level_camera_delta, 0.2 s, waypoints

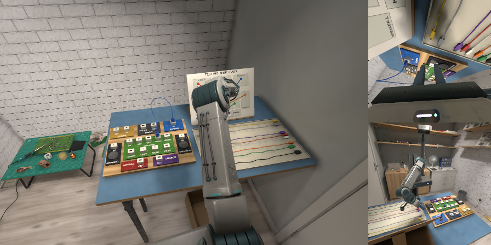R 87 629 700, -60 79 -12, 49 23 -84, 22. Base. Head -16 43. Camera 1548, 0 68 73, 100 0 0

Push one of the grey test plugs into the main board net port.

R515513497488511509500 B500500500
